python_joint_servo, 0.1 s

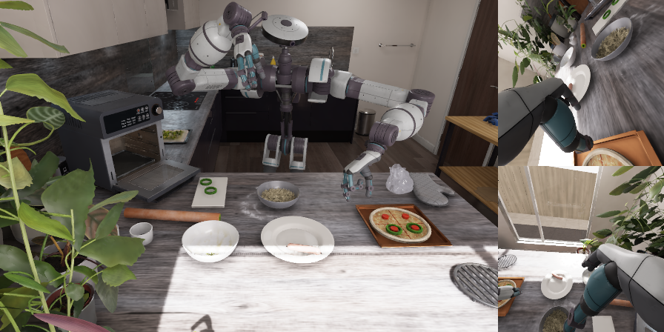R joints 110 29 -53 100 74 -96 73, 696 18 532, -6 39 -92, 100 1 -6, 119, tips 21 -14 152, 30 130 154, 6 130 155. L joints 82 76 -70 105 85 -45 -35, 699 429 120, 29 21 -93, -56 83 1, 44, tips 22 -14 154, 21 -102 155, 9 -54 93. Torso joints 519. Base. Camera 1805 331 737, -86 -27 -43, -30 96 0
right.servo_j([1.926, 0.508, -0.933, 1.747, 1.286, -1.672, 1.275])
right.gripper.move(0.119)
right.move_thumb(0.021, -0.014, 0.152)
right.move_index(0.030, 0.130, 0.154)
right.move_middle(0.006, 0.130, 0.155)
left.servo_j([1.424, 1.325, -1.225, 1.833, 1.478, -0.791, -0.617])
left.gripper.move(0.044)
left.move_thumb(0.022, -0.014, 0.154)
left.move_index(0.021, -0.102, 0.155)
left.move_middle(0.009, -0.054, 0.093)
torso.move(0.519)
base.move(0.000, 0.000, 0.000)

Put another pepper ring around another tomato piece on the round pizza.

left.servo_j([1.460, 1.268, -1.260, 1.889, 1.443, -0.807, -0.587])
left.move_thumb(0.022, -0.013, 0.154)
